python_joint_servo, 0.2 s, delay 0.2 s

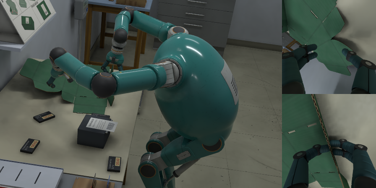R joints 123 53 -76 129 88 -88 -76, 396 -45 39, 14 1 -99, -99 -1 -14, 0, tips 0 -5 128, 12 9 131, -12 15 128. L joints 102 89 -63 103 -60 60 91, 563 209 98, 18 -58 -79, 56 72 -40, 63, tips 0 43 143, 12 -37 139, -12 -37 138. Torso joints 294. Base. Camera -104 1819 972, 15 -87 -46, -97 -23 11
right.servo_j([2.145, 0.916, -1.332, 2.255, 1.538, -1.535, -1.328])
right.gripper.move(0.000)
right.move_thumb(0.000, -0.005, 0.128)
right.move_index(0.012, 0.009, 0.131)
right.move_middle(-0.012, 0.015, 0.128)
left.servo_j([1.777, 1.560, -1.093, 1.793, -1.043, 1.041, 1.596])
left.gripper.move(0.063)
left.move_thumb(0.000, 0.043, 0.143)
left.move_index(0.012, -0.037, 0.139)
left.move_middle(-0.012, -0.037, 0.138)
torso.move(0.294)
base.move(0.000, 0.000, 0.000)

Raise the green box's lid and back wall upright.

right.servo_j([2.137, 0.915, -1.338, 2.249, 1.531, -1.530, -1.329])
right.move_thumb(0.000, 0.007, 0.120)
right.move_index(0.012, -0.005, 0.123)
right.move_middle(-0.012, 0.005, 0.124)
left.servo_j([1.702, 1.526, -1.119, 1.726, -0.985, 0.793, 1.931])
left.gripper.move(0.060)
left.move_thumb(0.000, 0.039, 0.137)
left.move_index(0.012, -0.038, 0.139)
left.move_middle(-0.012, -0.038, 0.138)
